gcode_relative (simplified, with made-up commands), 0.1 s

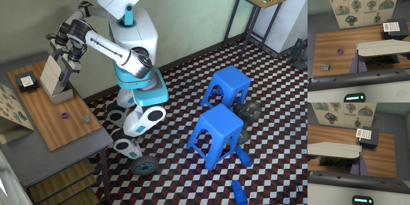R 496 -158 844, 47 19 -86, 34 -94 -2, 1. L 434 0 845, 47 19 -86, 39 -92 2, 1. Base. Camera 308 1195 1923, -23 -65 -73, -96 26 8

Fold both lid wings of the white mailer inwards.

T1 G91 G1 X0.0 Y0.0 Z0.0 A0.0 B0.0 C0.0 S0.0
T2 G91 G1 X0.0 Y0.0 Z0.0 A0.0 B0.0 C0.0 S0.3
